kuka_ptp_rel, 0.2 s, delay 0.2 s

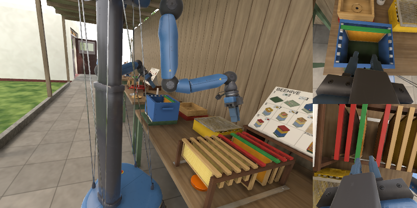R joints 52 0 107 -18 -93 46, 277 -573 963, -9 -37 -92, -98 20 2, 24. L joints -1 -24 130 24 -74 -37, 399 126 1009, 51 -39 -77, -61 -79 0, 36. Torso joints 809. Base. Camera -564 -690 1227, 75 59 -29, 64 -76 9

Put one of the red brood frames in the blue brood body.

R: PTP_REL {A1 4.82, A2 0.68, A3 -3.53, A4 -0.77, A5 2.77, A6 2.27}
L: PTP_REL {A1 0.05, A2 0.05, A3 -0.06, A4 0.03, A5 -0.03, A6 -0.04}
